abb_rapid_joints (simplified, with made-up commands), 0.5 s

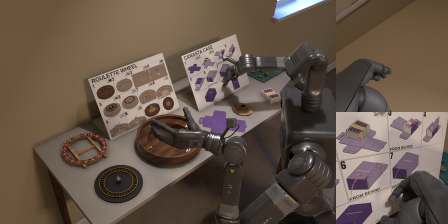R joints 121 110 -109 132 -135 91 -67, 343 -531 895, 36 4 -93, 9 -100 -1, 15, tips 15 25 124, 15 68 125, 6 43 74, -10 40 66, -22 39 60. L joints 50 30 -4 142 22 -81 121, 485 196 1193, 69 -71 14, -72 -70 3, 96, tips 15 12 123, 21 -106 124, 4 -106 125, -13 -107 122, -28 -104 102. Torso joints 203. Base. Camera 326 994 1824, 16 -78 -60, -98 -21 1
T_ROB_R: MoveAbsJ [121.1,109.6,-108.9,132.3,-134.5,90.7,-67.2], v10, fine, tool0;
T_ROB_R: g_MoveTo 15.4;
T_ROB_R: Set_thumb [14.9,25.4,124.5];
T_ROB_R: Set_index [15.5,68.3,125.4];
T_ROB_R: Set_middle [6.1,43.5,74.5];
T_ROB_R: Set_ring [-9.9,40.5,65.7];
T_ROB_R: Set_little [-21.7,38.8,59.5];
T_ROB_L: MoveAbsJ [49.7,29.6,-3.7,142.0,21.7,-80.8,121.2], v10, fine, tool0;
T_ROB_L: g_MoveTo 96.0;
T_ROB_L: Set_thumb [15.0,12.0,123.1];
T_ROB_L: Set_index [21.1,-105.7,124.2];
T_ROB_L: Set_middle [4.0,-106.2,125.3];
T_ROB_L: Set_ring [-12.6,-106.9,121.5];
T_ROB_L: Set_little [-28.2,-104.4,102.2];
Set_torso [203.4];
Set_base [0.0,0.0,0.0];

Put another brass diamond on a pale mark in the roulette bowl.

T_ROB_R: MoveAbsJ [120.2,125.2,-100.7,122.1,-132.5,82.4,-88.6], v300, fine, tool0;
T_ROB_R: g_MoveTo 15.3;
T_ROB_R: Set_thumb [14.8,25.9,124.4];
T_ROB_R: Set_index [15.3,68.5,125.4];
T_ROB_R: Set_middle [6.1,43.4,74.5];
T_ROB_R: Set_ring [-9.9,40.5,65.4];
T_ROB_R: Set_little [-21.6,38.8,59.6];
T_ROB_L: MoveAbsJ [49.8,29.6,-3.7,142.0,21.6,-80.9,121.2], v10, fine, tool0;
Set_base [-0.1,-0.3,0.0];
